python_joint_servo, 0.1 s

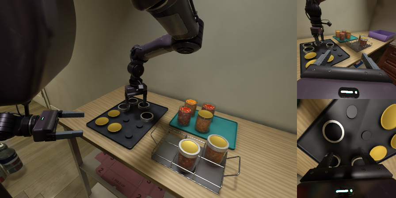R joints 52 46 -74 73 -69 -20 -82, 491 -297 60, 0 0 -100, -21 98 0, 88. L joints 36 48 -110 109 16 18 30, 248 -62 154, 12 -98 -17, -99 -12 0, 100. Torso joints 933. Base. Camera -192 -202 476, 85 -21 -48, -22 -98 3
right.servo_j([0.910, 0.799, -1.298, 1.272, -1.210, -0.356, -1.434])
right.gripper.move(0.088)
left.servo_j([0.632, 0.834, -1.917, 1.896, 0.286, 0.313, 0.524])
left.gripper.move(0.100)
torso.move(0.933)
base.move(0.000, 0.000, 0.000)

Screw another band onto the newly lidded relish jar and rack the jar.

right.servo_j([0.903, 0.814, -1.297, 1.290, -1.207, -0.356, -1.433])
